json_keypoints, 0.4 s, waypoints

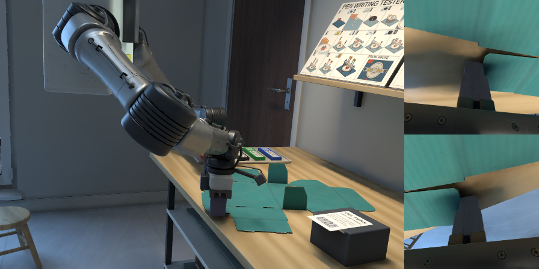R 378 -222 20, 0 0 -100, 5 -100 0, 0. L 356 148 20, 0 1 -100, 6 -100 -1, 0. Base. Camera 336 -1218 422, -1 98 -21, 100 2 6
{"right": {"points": [378.2, -222.1, 140.0, 377.2, -212.4, 20.0, 378.3, -232.4, 20.1]}, "left": {"points": [356.4, 147.4, 139.8, 357.0, 138.4, 19.7, 355.9, 158.4, 19.9]}, "base": [0.0, 0.0, 0.000]}

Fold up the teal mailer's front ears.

{"right": {"points": [377.2, -206.1, 174.6, 376.2, -195.6, 54.6, 377.2, -215.8, 54.5]}, "left": {"points": [358.0, 130.8, 174.7, 358.7, 121.0, 54.7, 357.8, 141.2, 54.7]}, "base": [-0.1, 0.1, 0.000]}
